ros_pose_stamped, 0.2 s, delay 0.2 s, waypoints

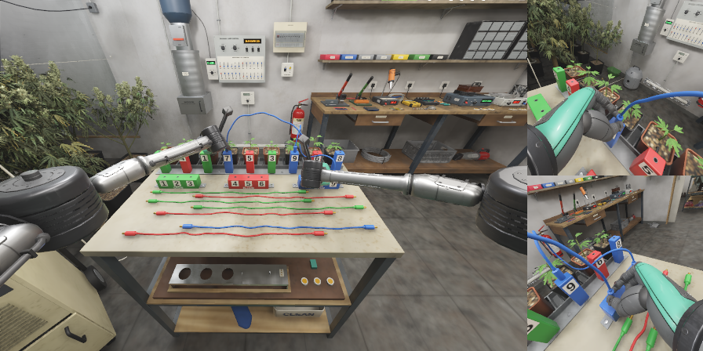R 698 -173 68, 69 25 -67, 33 -94 -1, 0, tips 18 38 123, 16 59 126, 6 45 62, -10 43 56, -22 41 51. L 799 154 128, 64 -36 -68, -51 -86 -4, 0, tips 16 -36 124, 17 -58 124, 7 -45 63, -10 -43 56, -22 -42 51. Base. Head 0 28. Camera 144 -1 451, 82 0 -58, 0 -100 0
right_pose: {position: {x: 0.6983, y: -0.1726, z: 0.0682}, orientation: {x: -0.902, y: -0.153, z: -0.397, w: 0.072}}
right_gripper: {position: 0.0000}
right_thumb: {thumb_x: 0.0179, thumb_y: 0.0377, thumb_z: 0.1231}
right_index: {index_x: 0.0158, index_y: 0.0591, index_z: 0.1257}
right_middle: {middle_x: 0.0063, middle_y: 0.0450, middle_z: 0.0623}
right_ring: {ring_x: -0.0100, ring_y: 0.0429, ring_z: 0.0557}
right_little: {little_x: -0.0217, little_y: 0.0414, little_z: 0.0508}
left_pose: {position: {x: 0.7992, y: 0.1537, z: 0.1281}, orientation: {x: 0.881, y: -0.251, z: 0.390, w: 0.090}}
left_gripper: {position: 0.0003}
left_thumb: {thumb_x: 0.0160, thumb_y: -0.0360, thumb_z: 0.1236}
left_index: {index_x: 0.0166, index_y: -0.0577, index_z: 0.1244}
left_middle: {middle_x: 0.0068, middle_y: -0.0448, middle_z: 0.0629}
left_ring: {ring_x: -0.0101, ring_y: -0.0433, ring_z: 0.0557}
left_little: {little_x: -0.0222, little_y: -0.0419, little_z: 0.0505}
base: {forward: 0.0000, left: 0.0000, turn_left: 0.000}
head: {pan: -0.001, tilt: 0.492}

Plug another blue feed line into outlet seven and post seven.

right_pose: {position: {x: 0.6983, y: -0.1646, z: 0.0542}, orientation: {x: -0.905, y: -0.155, z: -0.390, w: 0.076}}
right_gripper: {position: 0.0003}
right_thumb: {thumb_x: 0.0191, thumb_y: 0.0706, thumb_z: 0.1052}
right_index: {index_x: 0.0238, index_y: 0.0225, index_z: 0.1047}
right_middle: {middle_x: 0.0063, middle_y: 0.0451, middle_z: 0.0623}
right_ring: {ring_x: -0.0103, ring_y: 0.0423, ring_z: 0.0558}
right_little: {little_x: -0.0211, little_y: 0.0405, little_z: 0.0525}
left_pose: {position: {x: 0.8012, y: 0.1557, z: 0.1141}, orientation: {x: 0.884, y: -0.250, z: 0.385, w: 0.092}}
left_gripper: {position: 0.0000}
left_thumb: {thumb_x: 0.0204, thumb_y: -0.0700, thumb_z: 0.1066}
left_index: {index_x: 0.0229, index_y: -0.0251, index_z: 0.1055}
left_middle: {middle_x: 0.0066, middle_y: -0.0449, middle_z: 0.0629}
left_ring: {ring_x: -0.0097, ring_y: -0.0420, ring_z: 0.0570}
left_little: {little_x: -0.0214, little_y: -0.0411, little_z: 0.0519}
base: {forward: -0.0001, left: -0.0007, turn_left: 0.000}
